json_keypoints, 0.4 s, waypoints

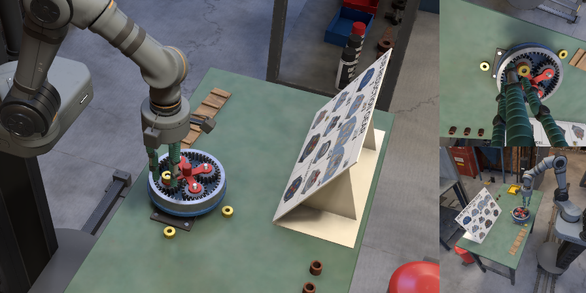R 451 -48 119, -1 0 -100, -84 54 1, 34. Base. Camera 858 -919 1135, -22 68 -70, 94 34 3
{"arm": {"points": [452.5, -48.2, 239.2, 474.4, -62.7, 119.0, 428.5, -33.5, 119.4]}, "base": [0.0, 0.0, 0.000]}

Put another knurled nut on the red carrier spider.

{"arm": {"points": [460.6, -67.3, 232.3, 487.0, -63.4, 112.2, 433.1, -71.4, 112.4]}, "base": [0.0, 0.1, 0.000]}
